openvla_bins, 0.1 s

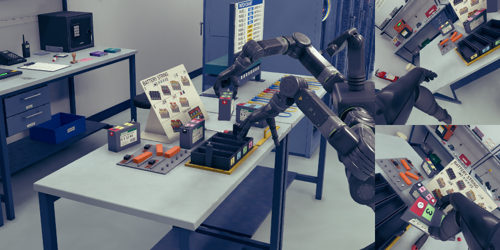R 168 -127 2235, 0 95 32, -98 -6 17, 44, tips 16 16 125, 24 75 126, 6 75 126, -10 42 56, -22 41 51. L 238 50 1727, 0 95 32, 93 12 -34, 96, tips 15 12 123, 21 -106 124, 4 -106 125, -13 -107 122, -28 -104 102. Base. Camera 792, 0 -95 -31

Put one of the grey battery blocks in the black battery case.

127 129 122 128 115 124 76 128 128 128 128 128 128 128 128 128 128 128 128 128 128 128 128 128 128 128 128 128 255 128 128 128 128 128 128 128 128 128 128 128 128 128 128 128 128 128 128
